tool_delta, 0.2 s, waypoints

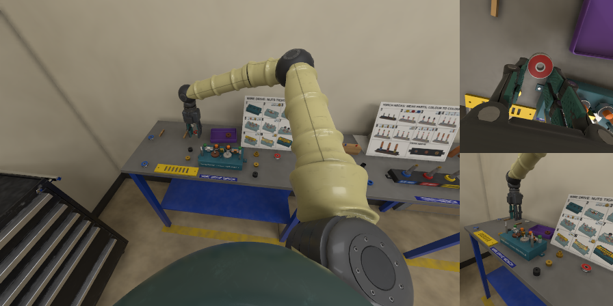R -199 589 751, 1 100 -2, 99 -1 -12, 38. Base. Head -35 45. Camera 702, 0 71 71, 100 0 0

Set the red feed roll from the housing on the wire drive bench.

R521478538501501499491 B500500500 E501500
